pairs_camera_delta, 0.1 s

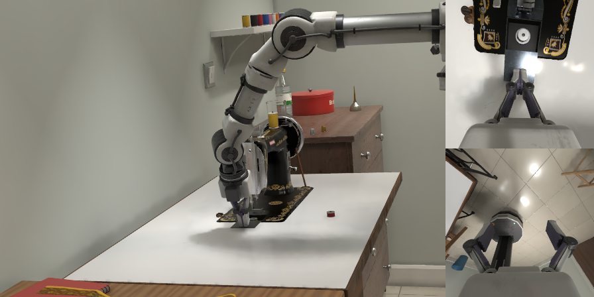R 722 -185 2286, 9 98 16, 89 -16 42, 96. L 52 176 1842, 19 83 52, 96 -4 -28, 0. Camera 498, -9 -98 -16

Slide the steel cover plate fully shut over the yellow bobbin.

R: position x=-1 y=+0 z=+0 | L: position x=+6 y=-1 z=+16 rotation rx=+0.0 ry=+0.1 rz=+0.0 grip=+1
